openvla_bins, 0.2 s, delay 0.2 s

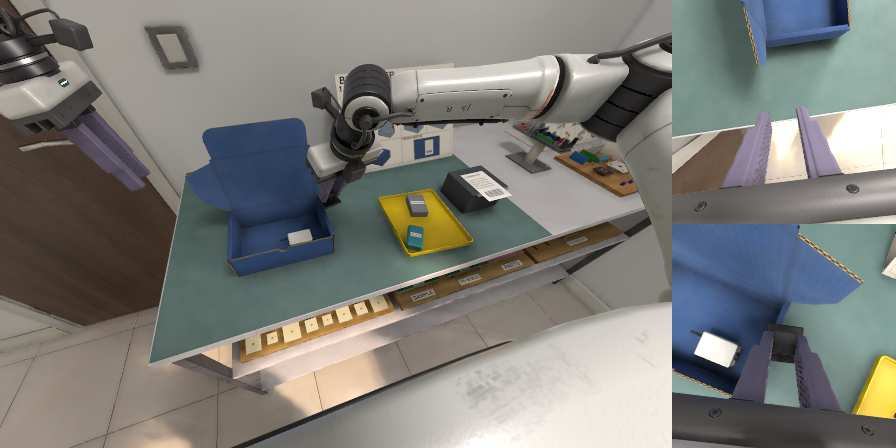R -15 -72 529, -21 35 91, 85 -40 35, 25. L -372 -89 418, 14 63 76, 30 71 -64, 30. Base. Head -17 49. Camera 1324, 0 -66 -75

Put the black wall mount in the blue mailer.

111 139 143 128 137 140 30 128 128 128 128 128 128 60 128 128 128 128 128
